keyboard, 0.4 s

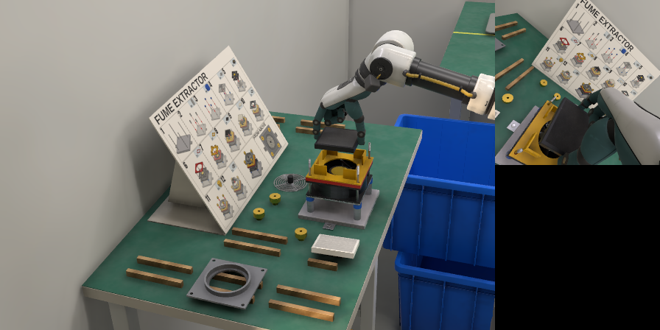R 153 716 1331, 0 100 0, -94 0 35, 55, tips 15 -1 125, 15 93 125, 6 45 63, -10 43 55, -22 42 51. Base. Camera 893, -3 50 86, 100 6 0

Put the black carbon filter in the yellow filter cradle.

> d3 f25 s2 x15
